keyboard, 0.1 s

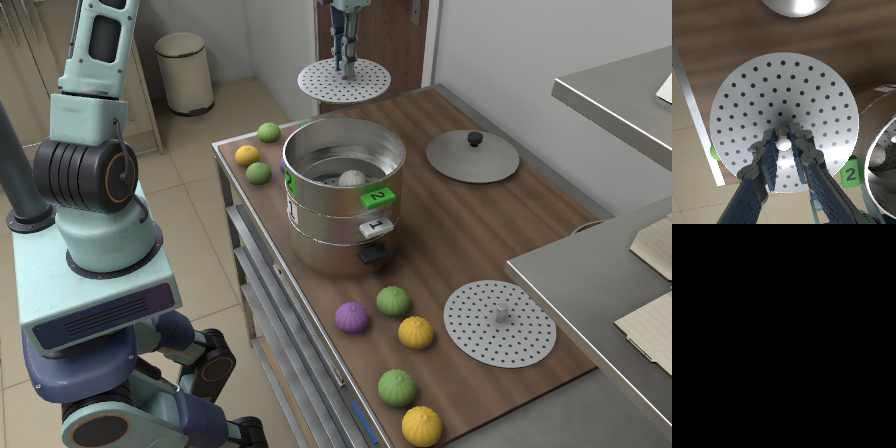R 9 511 1047, 0 100 1, 49 1 -87, 16. Base. Camera 789, -1 67 75, 100 1 0

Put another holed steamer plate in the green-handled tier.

> r10 s22 x16
